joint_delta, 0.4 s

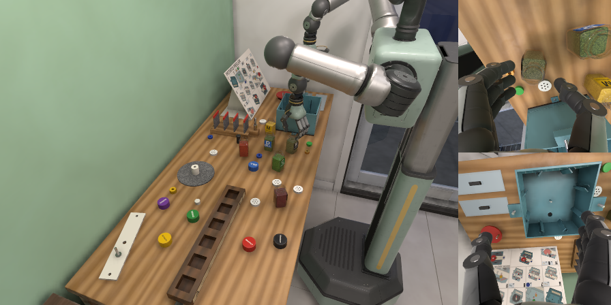R joints -18 129 24 131 -65 26 61, 399 -336 269, 1 0 -100, 0 100 0, 126, tips 0 -75 145, 23 74 147, 0 74 147, -23 74 147. L joints 108 4 -115 114 -62 7 -6, 386 -17 111, 0 1 -100, 91 -40 -1, 58, tips 0 39 145, 23 -37 147, 0 -37 147, -23 -37 147. Torso joints 785. Base. Camera 212 1126 859, 32 -73 -60, -93 -36 -5

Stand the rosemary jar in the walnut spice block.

R502500500500499501499500 L470490462488526464487499t500500500i500500500m500500500r500500500 B500500500
